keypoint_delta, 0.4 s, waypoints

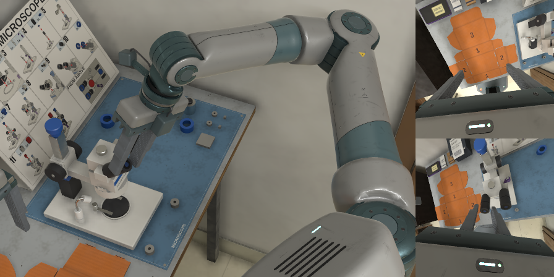R -152 923 714, -40 91 -11, 66 37 66, 38. L -343 877 494, 0 100 0, 55 0 84, 128. Base. Camera 1969, 0 77 64, 100 0 0

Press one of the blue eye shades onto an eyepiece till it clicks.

R538469541502500501503499501 L500500500 B500499499
